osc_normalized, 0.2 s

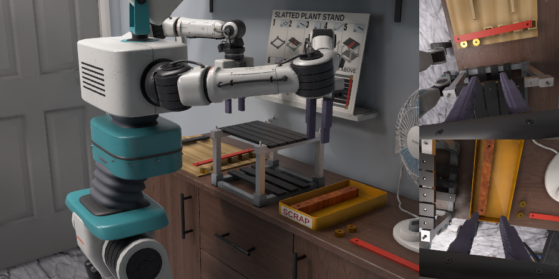R 466 -258 232, 0 1 -100, 7 -100 -1, 42. L 465 149 236, 0 -1 -100, 100 8 0, 44. Base. Camera -528 -1361 642, 49 83 -27, 86 -51 -2

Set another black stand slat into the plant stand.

[0.000, 0.000, 0.000, 0.000, 0.000, 0.000, 0.35, -0.002, 0.275, -0.063, 0.006, -0.011, 0.165, 0.32, 0.000, 0.000, 0.000]
